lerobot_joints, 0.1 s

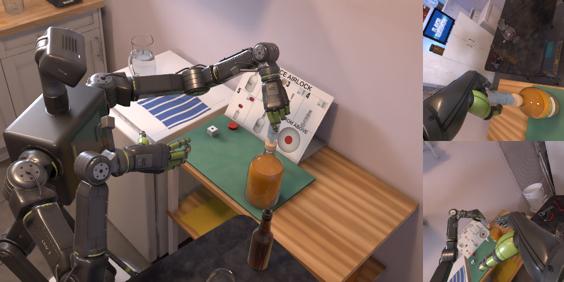R joints 66 34 -12 132 -100 84 -78, 366 -58 495, -7 95 -32, 100 7 -1, 96, tips 15 -12 123, 21 106 124, 4 106 125, -13 107 122, -28 104 102. L joints 83 38 -36 63 84 -95 -58, 606 282 357, 30 4 -95, -28 96 -4, 20, tips 16 -22 125, 15 -71 126, 7 -43 71, -10 -41 63, -22 -39 57. Torso joints 471. Base. Camera 695 -887 1266, -18 73 -66, 96 29 5
{"right_j1.pos": 65.5, "right_j2.pos": 34.4, "right_j3.pos": -11.6, "right_j4.pos": 131.7, "right_j5.pos": -99.6, "right_j6.pos": 83.5, "right_j7.pos": -78.5, "right_grip.pos": 100, "right_thumb_x.pos": 15.0, "right_thumb_y.pos": -12.0, "right_thumb_z.pos": 123.1, "right_index_x.pos": 21.1, "right_index_y.pos": 105.6, "right_index_z.pos": 124.2, "right_middle_x.pos": 3.9, "right_middle_y.pos": 106.2, "right_middle_z.pos": 125.3, "right_ring_x.pos": -12.5, "right_ring_y.pos": 106.7, "right_ring_z.pos": 121.6, "right_little_x.pos": -28.2, "right_little_y.pos": 104.4, "right_little_z.pos": 102.2, "left_j1.pos": 83.3, "left_j2.pos": 37.5, "left_j3.pos": -35.7, "left_j4.pos": 63.3, "left_j5.pos": 83.8, "left_j6.pos": -95.1, "left_j7.pos": -57.8, "left_grip.pos": 21, "left_thumb_x.pos": 15.8, "left_thumb_y.pos": -21.8, "left_thumb_z.pos": 124.7, "left_index_x.pos": 14.9, "left_index_y.pos": -71.1, "left_index_z.pos": 126.0, "left_middle_x.pos": 6.7, "left_middle_y.pos": -43.5, "left_middle_z.pos": 70.6, "left_ring_x.pos": -10.1, "left_ring_y.pos": -40.7, "left_ring_z.pos": 63.2, "left_little_x.pos": -21.7, "left_little_y.pos": -39.2, "left_little_z.pos": 56.8, "t1.pos": 471.4, "forward.pos": 0.0, "left.pos": 0.0, "turn_left.pos": 0.0}

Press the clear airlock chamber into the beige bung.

{"right_j1.pos": 65.5, "right_j2.pos": 34.4, "right_j3.pos": -11.6, "right_j4.pos": 131.7, "right_j5.pos": -99.6, "right_j6.pos": 83.5, "right_j7.pos": -78.5, "right_grip.pos": 100, "right_thumb_x.pos": 14.9, "right_thumb_y.pos": -11.9, "right_thumb_z.pos": 123.1, "right_index_x.pos": 21.1, "right_index_y.pos": 105.6, "right_index_z.pos": 124.3, "right_middle_x.pos": 3.9, "right_middle_y.pos": 106.2, "right_middle_z.pos": 125.3, "right_ring_x.pos": -12.6, "right_ring_y.pos": 106.7, "right_ring_z.pos": 121.6, "right_little_x.pos": -28.2, "right_little_y.pos": 104.3, "right_little_z.pos": 102.2, "left_j1.pos": 84.8, "left_j2.pos": 37.1, "left_j3.pos": -35.8, "left_j4.pos": 62.3, "left_j5.pos": 83.7, "left_j6.pos": -96.1, "left_j7.pos": -57.7, "left_grip.pos": 37, "left_thumb_x.pos": 15.8, "left_thumb_y.pos": -6.9, "left_thumb_z.pos": 124.7, "left_index_x.pos": 14.9, "left_index_y.pos": -87.1, "left_index_z.pos": 126.0, "left_middle_x.pos": 6.7, "left_middle_y.pos": -43.5, "left_middle_z.pos": 72.6, "left_ring_x.pos": -10.1, "left_ring_y.pos": -40.7, "left_ring_z.pos": 64.2, "left_little_x.pos": -20.7, "left_little_y.pos": -39.2, "left_little_z.pos": 57.8, "t1.pos": 471.4, "forward.pos": 0.0, "left.pos": 0.0, "turn_left.pos": 0.0}
